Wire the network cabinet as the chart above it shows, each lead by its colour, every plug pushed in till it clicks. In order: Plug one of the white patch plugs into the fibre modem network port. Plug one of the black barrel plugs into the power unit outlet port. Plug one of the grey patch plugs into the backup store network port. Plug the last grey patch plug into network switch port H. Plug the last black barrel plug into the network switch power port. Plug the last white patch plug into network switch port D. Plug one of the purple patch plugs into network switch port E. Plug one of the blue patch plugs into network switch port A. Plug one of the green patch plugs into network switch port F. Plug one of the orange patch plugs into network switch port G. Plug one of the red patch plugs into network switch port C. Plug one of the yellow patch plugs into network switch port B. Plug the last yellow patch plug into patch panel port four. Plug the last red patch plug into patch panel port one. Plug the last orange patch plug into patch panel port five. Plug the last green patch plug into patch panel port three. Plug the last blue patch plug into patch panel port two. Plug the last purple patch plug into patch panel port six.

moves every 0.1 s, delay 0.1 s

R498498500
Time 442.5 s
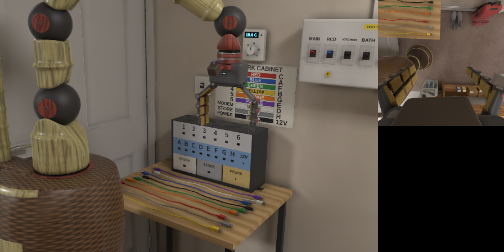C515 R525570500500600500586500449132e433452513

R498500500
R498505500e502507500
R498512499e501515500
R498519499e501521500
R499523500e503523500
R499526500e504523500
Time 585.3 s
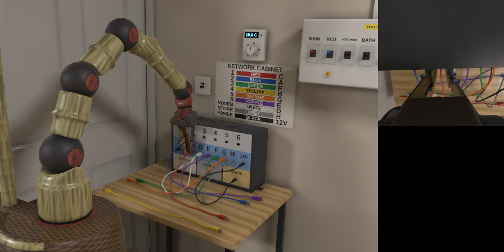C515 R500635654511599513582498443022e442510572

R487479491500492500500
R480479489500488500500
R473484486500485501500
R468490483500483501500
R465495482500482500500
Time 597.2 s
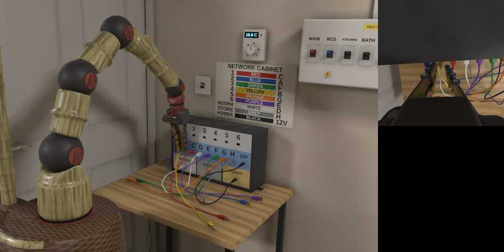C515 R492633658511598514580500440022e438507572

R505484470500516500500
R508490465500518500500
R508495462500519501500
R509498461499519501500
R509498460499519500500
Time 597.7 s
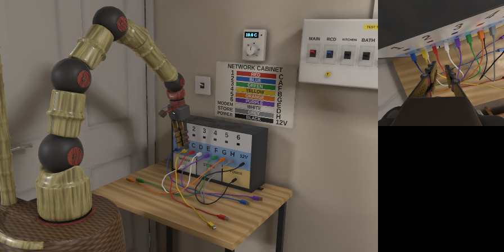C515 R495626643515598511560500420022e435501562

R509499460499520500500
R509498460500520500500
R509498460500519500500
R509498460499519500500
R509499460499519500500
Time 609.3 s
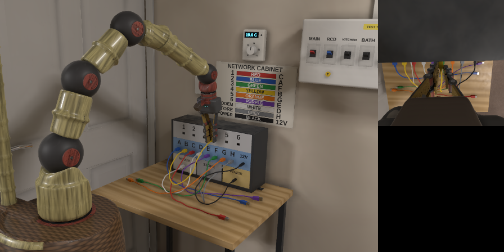C515 R524617638510599514582500443012e449505561

R499498499500500500510
hold
hold
hold
hold
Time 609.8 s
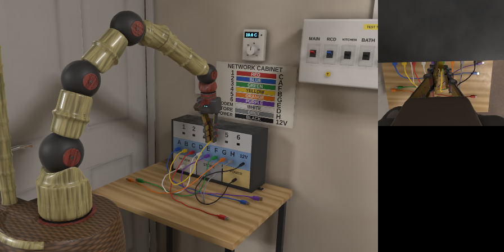C515 R524617638510598514582500443014e448504561

hold
hold
R498495498
R498491496500501500500
R498485493500503500500
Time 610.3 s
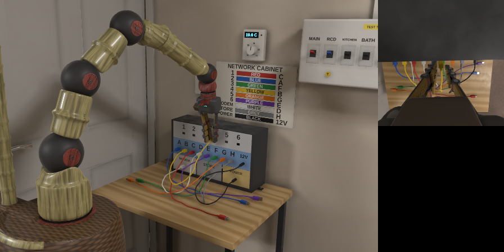C515 R523616638510598514582500443022e448504560

R498480488500506500500
R498479480500511500500
R499481473500514500500
R500487465500517500500
R502493461500518500500
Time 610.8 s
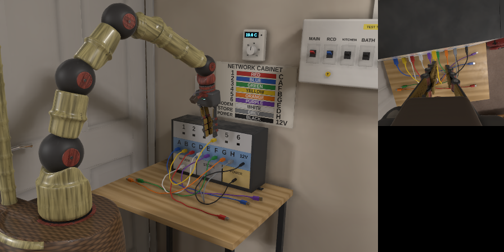C515 R523608629513598513572500430022e444499554

R503498458500519500500
R504501458499519500500
R504505459499519500500
R504510461499519500500
R504516462500519500500
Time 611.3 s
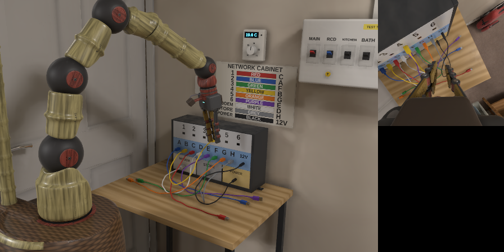C515 R525609607516598508544500410022e439495544

R504520463500519500500
R504521463499519500500
R505522465499519500500
R505522465499519500500
R504523464500519500500
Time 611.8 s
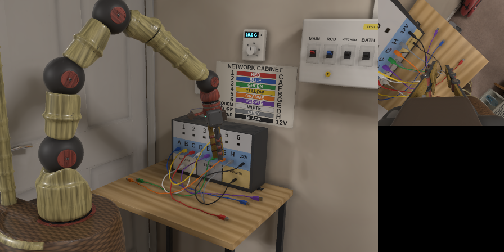C515 R528620589518598502511500401022e440495540

R504523464500519500500
R504522465499519500500
R504524467499519500500
R504526470499519499500
R503530473500519499500
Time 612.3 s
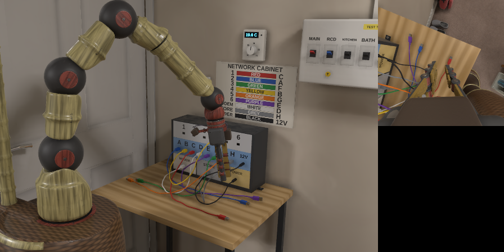C515 R531633571516599496476500403022e446498538

R502532477500518500500
R501534482499517500500
R501533487499515499500
R499529492500512499500
R499523494500508499500
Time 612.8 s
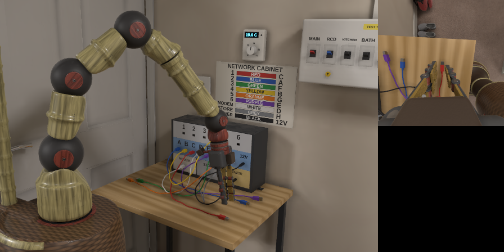C515 R533651561514599491448500415022e456505539

R499515496500504500500
R499508499500502500500
hold
R498499500
hold
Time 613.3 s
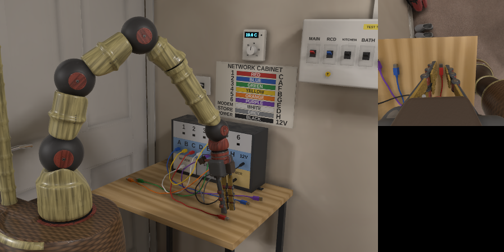C515 R533658560514599490443500418022e460509540

hold
R499503500
R498509501500499499500
R494513503
R490513506
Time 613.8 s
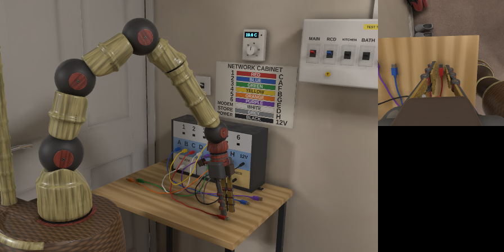C515 R532660560515598490444500417022e461510541

R485509509
R485504510
R488502507
R494503503
R498502500
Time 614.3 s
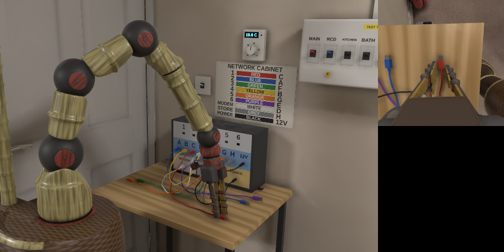C515 R527665564515598490444500417022e460512544

hold
hold
R499499499500500500477
hold
hold
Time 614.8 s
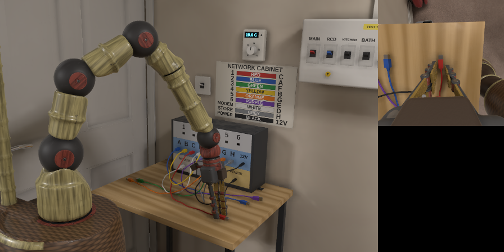C515 R526665564515598490444500417022e461512544

hold
hold
hold
hold
hold
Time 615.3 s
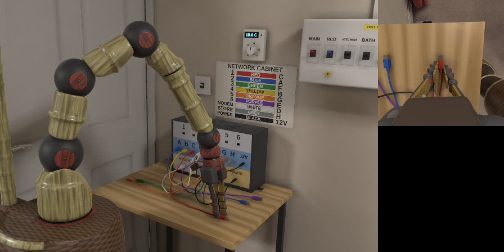C515 R526666564515598490444500417013e461512544

hold
R499495500
R499490500
R498482502500498500500
R497474503500495500500
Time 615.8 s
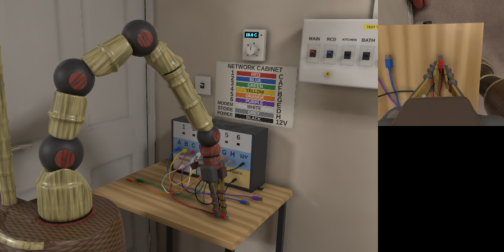C515 R526663564515598490444500417012e460511544

R495465506500492500500
R494458510500489500500
R491454514500485500500
R489453519500482500500
R486456523500481501500
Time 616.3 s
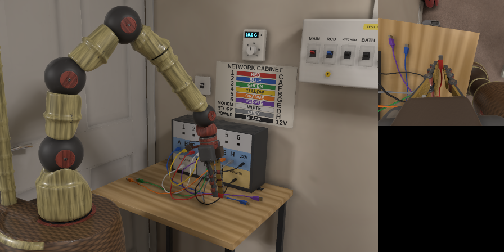C515 R524644569517598494461501408012e449502540

R484459528500481501500
R481463531500481501500
R479465534500481500500
R476468536500481500500
R475471538500481501500
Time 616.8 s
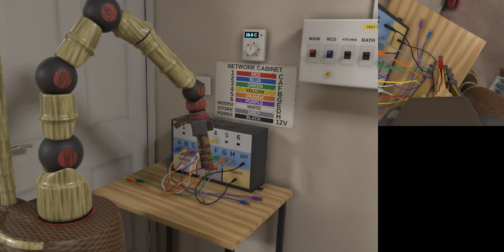C515 R515625585519598499494500400012e434494537

R475475539500481501500
R475479541501481501500
R474482542501481501500
R474482543501481501500
R475483544501481501500
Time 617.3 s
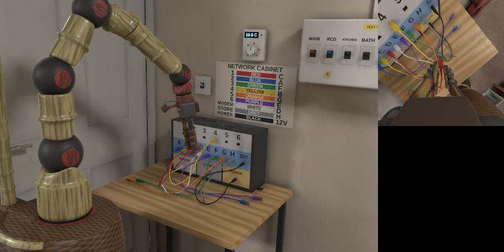C515 R502614606518598505528499404012e427491538

R476485544501481501500
R478489545500481500500
R479492546501481500500
R481499547501481501500
R483503548501481501500
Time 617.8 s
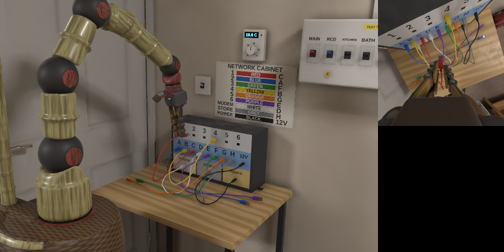C515 R491608627515598509555499417012e425492545

R486507547501482501500
R489509545501483500500
R493510539501486500500
R498510531501490500500
R502509521501494500500
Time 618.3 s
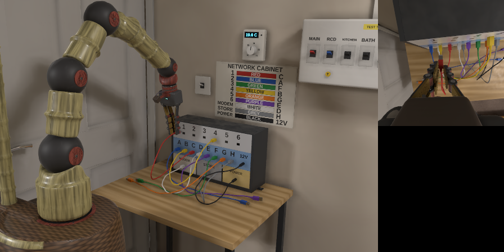C515 R484612651511599513578499437012e429497560

R504508513501497500500
R504506507
R503503503501499500500
hold
hold
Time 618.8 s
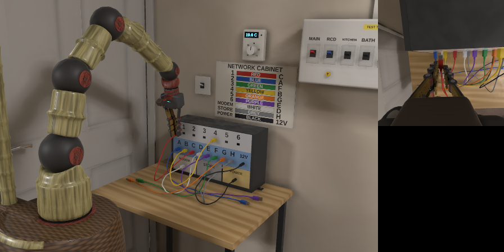C515 R485617658510598514582500442012e432501566

R500499499
hold
hold
hold
hold
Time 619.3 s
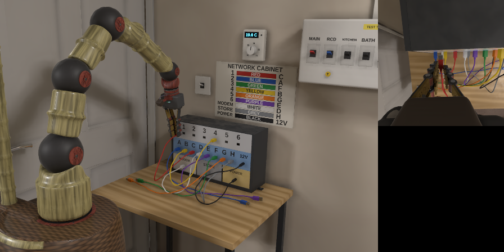C515 R485617658510598514582500442012e432501566

hold
R501498498
R502498497
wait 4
R501498499501500500500
R503498500501499500500
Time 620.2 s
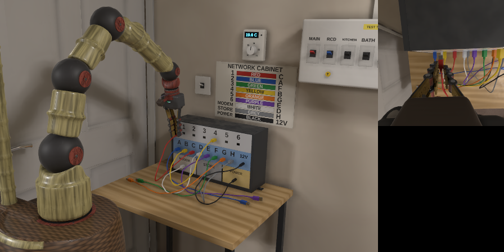C515 R486617658510598514582500442012e432501566

R504498501
R504499503
R503499503
R503498503
R503497503
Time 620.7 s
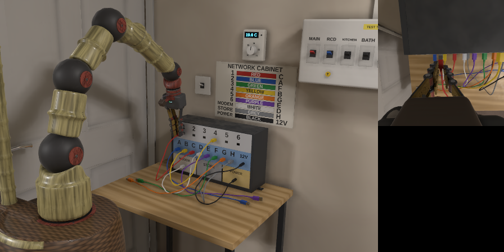C515 R488617660510598515582500443012e433502567

R504498504
R505498505
R506498507
R507497508
R508497509
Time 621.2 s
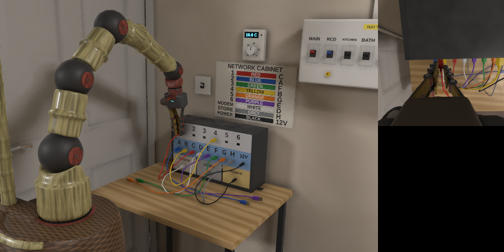C515 R489617662509599514582500443012e435504569

hold
hold
R503497502
R501498500
R500498498
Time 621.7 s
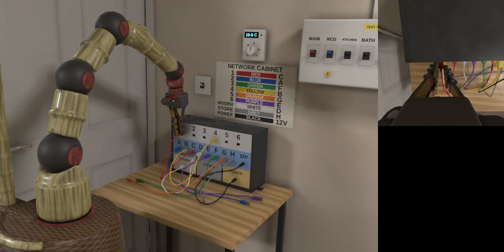C515 R490617663509599514582500443012e436505571

R499498496
hold
hold
hold
hold
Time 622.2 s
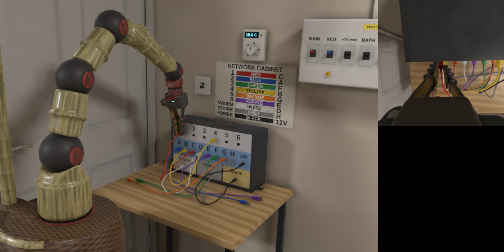C515 R489617663510598515582501443012e434504569

R499498497500500500510
hold
hold
hold
R500498498
hold
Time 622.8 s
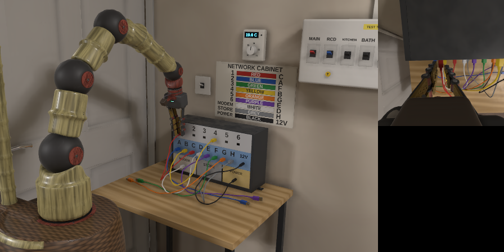C515 R489617662510598516582500443023e434503569

R501497498
R500493497
R497488496500498500500
R493482494500495500500
R488480491500492500500
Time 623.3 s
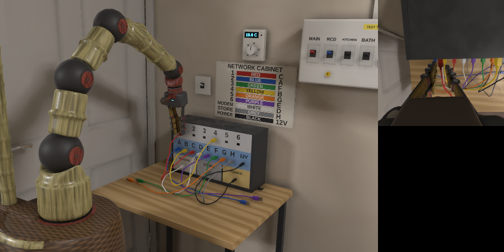C515 R489615662510598515583500444022e434502568

R481480488500488500500
R474484487500485500500
R469489486500482501500
R465495486500481501500
R463498487500481500500
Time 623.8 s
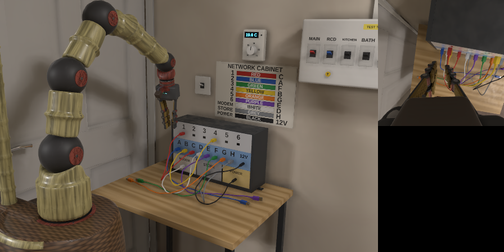C515 R478607656506598518593500464022e427496559

R462501488499481500500
R463504490499481501500
R467511491499481501500
R471518493500481501500
R474524494500481501500
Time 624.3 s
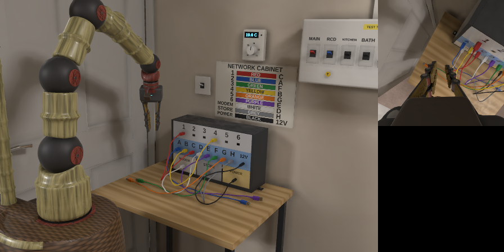C515 R459609651500598518600500498022e420493553

R477529494500481500500
R479532495500482500500
R480533495500481501500
R481533495500481501500
R482534495500481500500
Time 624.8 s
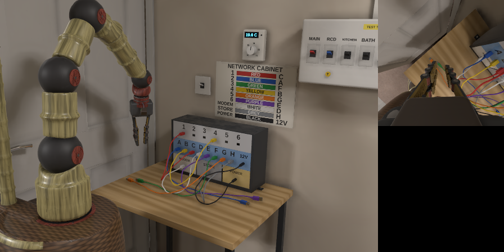C515 R446625649494598516595500532022e420496557

R482534495501481500500
R484535495501481500500
R487535495500483500500
R489534496500484500500
R491531497500486500500
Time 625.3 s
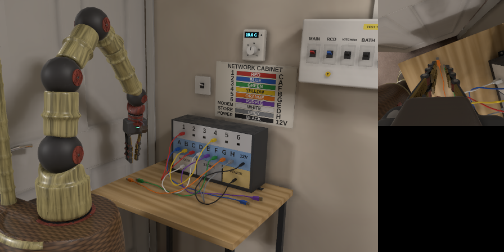C515 R438644647489599513579500562022e421503566

R494526497501490500500
R496518497501494500500
R498510498
R500504498
hold
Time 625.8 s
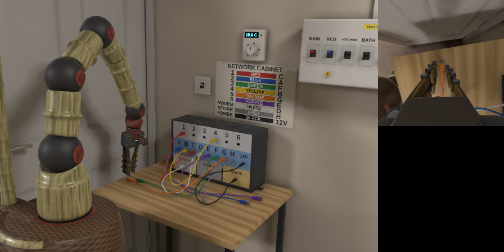C515 R434657646487599511568500574022e422509573

R501499499
hold
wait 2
R500502499500499500497
R500507500500498500500
R500513500
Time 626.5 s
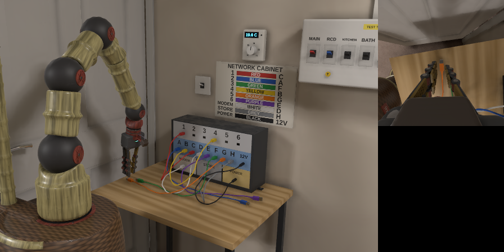C515 R435658646487599511568500574022e422509574

R501515500501499500500
R503512497
R505507494
R507502492500500500500
R507500492
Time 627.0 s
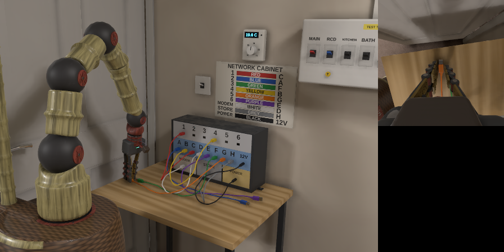C515 R436665646487598512566500575019e424513577

R505501494
R503502497
R501501498
hold
hold
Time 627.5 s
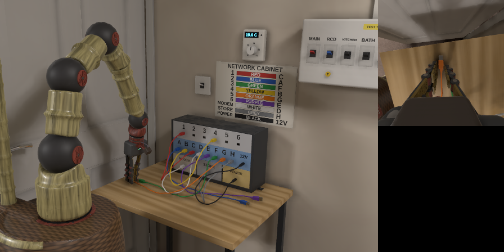C515 R438665644487598511566500575019e425513577

R501500497
R502499497500500500480
hold
hold
hold
hold
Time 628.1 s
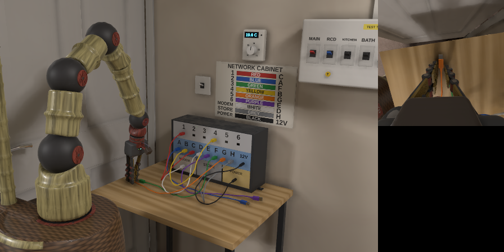C515 R438665644487599511566501575015e426513577

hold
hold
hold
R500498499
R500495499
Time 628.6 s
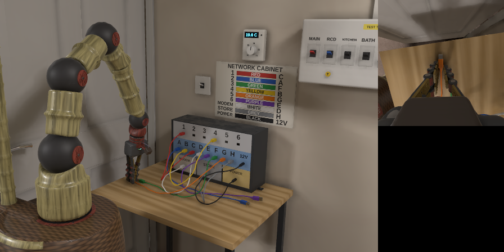C515 R438666644487599511566500575012e426513576

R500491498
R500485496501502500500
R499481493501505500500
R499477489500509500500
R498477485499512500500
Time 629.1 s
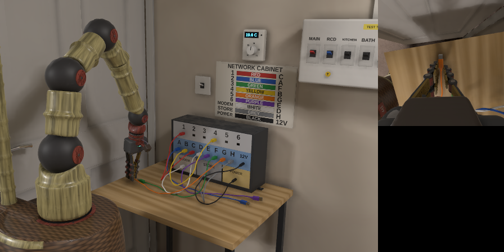C515 R438662643487598512568500574012e424510572

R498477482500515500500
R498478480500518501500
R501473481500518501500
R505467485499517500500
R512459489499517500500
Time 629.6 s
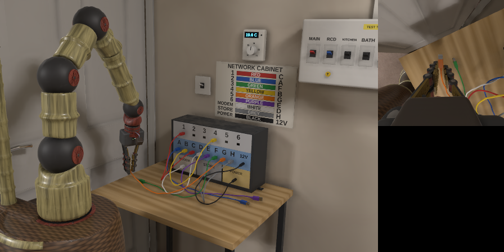C515 R437649634491598516586500551013e420501559

R518455492499516500500
R526454493499515500500
R532458492499515500500
R540463491499515500500
R545469489500515500500
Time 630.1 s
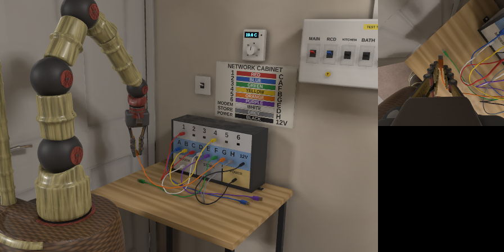C515 R447628630495598517597500524012e417492544

R550474488500516500500
R552479487499516499500
R553481487499515499500
R554481488500515499500
R554482489500515499500
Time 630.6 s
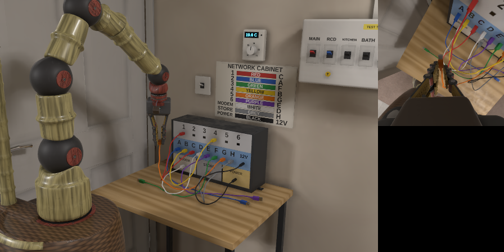C515 R469616625499598518600501500012e421490540

R554482489499515499500
R555484491499515499500
R555487493500516499500
R556491496500516499500
R555495499500515499500
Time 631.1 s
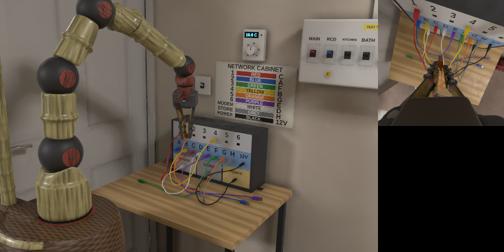C515 R500607620504598517595501470012e430492542

R552502502500514499500
R547508504500514499500
R538515506500512499500
R529518508500509499500
R518517509500506499500
